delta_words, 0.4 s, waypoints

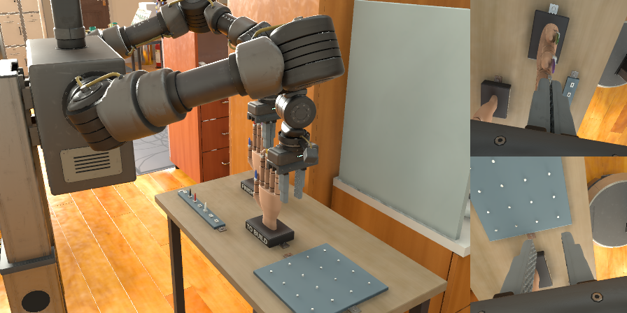R 126 496 947, 0 100 0, -86 0 -52, 30. L 89 459 1185, 0 100 0, -86 0 -50, 1. Base. Camera 749, 0 39 92, 100 1 0

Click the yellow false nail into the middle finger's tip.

R away 1 ccw 1 L left 1 down 8 close 1 B501500501
